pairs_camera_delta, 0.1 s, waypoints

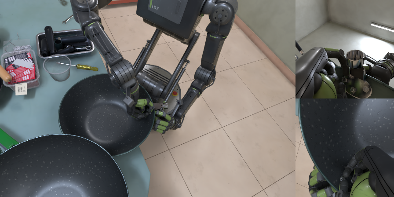R 10 57 768, 77 35 53, -62 60 51, 1, tips 17 34 106, 19 55 108, 6 44 67, -10 42 59, -22 40 54. L 10 60 764, -82 -34 -46, -39 -25 88, 0, tips 8 -36 105, 27 -57 107, 6 -44 74, -9 -41 66, -21 -40 60. Camera 750, 16 -53 -83

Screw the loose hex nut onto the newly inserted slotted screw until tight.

R: position x=+0 y=+1 z=+1 rotation rx=+0.2 ry=+0.2 rz=+0.2 grip=-1 thumb thumb_x=+1 thumb_y=+1 thumb_z=-1 index index_x=+0 index_y=-1 index_z=+0 middle middle_x=+0 middle_y=+0 middle_z=+0 ring ring_x=+0 ring_y=+0 ring_z=+0 little little_x=+1 little_y=+0 little_z=+0 | L: position x=+0 y=-1 z=+0 rotation rx=-0.1 ry=+0.0 rz=-0.4 grip=+3 thumb thumb_x=+5 thumb_y=+2 thumb_z=-1 index index_x=-4 index_y=-4 index_z=+1 middle middle_x=+0 middle_y=+1 middle_z=-1 ring ring_x=+0 ring_y=+0 ring_z=-1 little little_x=+0 little_y=+0 little_z=+0
